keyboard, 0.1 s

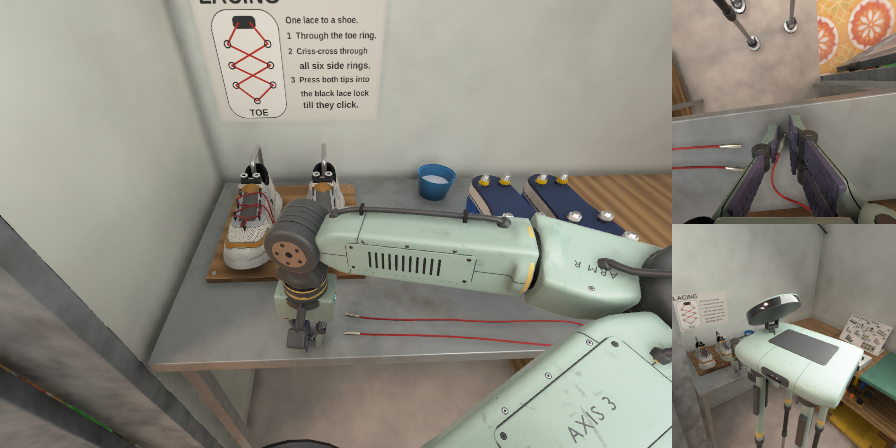R -42 497 265, 1 100 0, -99 1 10, 12. Base. Head -17 41. Camera 517, 0 66 75, 100 0 0

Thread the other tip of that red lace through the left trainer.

> r4 q2 z24
